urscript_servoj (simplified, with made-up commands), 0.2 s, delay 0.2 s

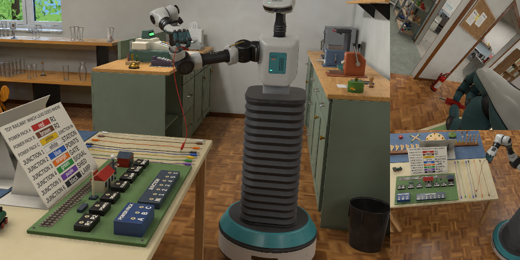R joints 63 62 90 105 -98 -24, 482 -403 1217, 24 32 -92, 57 72 40, 1, tips 18 35 106, 19 56 108, 7 45 62, -10 43 56, -22 42 51. Torso joints 293. Base. Camera 2499 29 1416, -95 -18 -26, -19 98 2
servoj([1.1077, 1.0753, 1.5694, 1.8384, -1.7188, -0.4172])
rq_move(254)
set_thumb([0.018, 0.035, 0.106])
set_index([0.019, 0.056, 0.108])
set_middle([0.007, 0.045, 0.062])
set_ring([-0.010, 0.043, 0.056])
set_little([-0.022, 0.042, 0.051])
set_torso([0.293])
set_base([0.000, 0.000, 0.0000])

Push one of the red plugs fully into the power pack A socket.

servoj([1.1653, 1.0438, 1.6283, 1.8317, -1.7485, -0.3198])
rq_move(255)
set_thumb([0.018, 0.042, 0.103])
set_index([0.020, 0.048, 0.103])
set_ring([-0.011, 0.043, 0.056])
